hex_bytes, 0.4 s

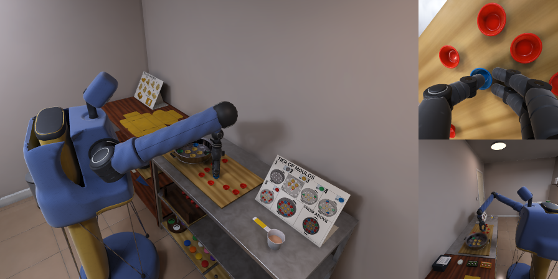R 71 1052 1303, 0 97 -24, 1 24 97, 11, tips 0 -17 177, 15 16 178, -15 16 178. Base. Camera 1093, 1 52 85, 100 -2 0

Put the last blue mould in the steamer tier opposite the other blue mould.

80481484E80E805802ED380080080080080D806800800800800800800
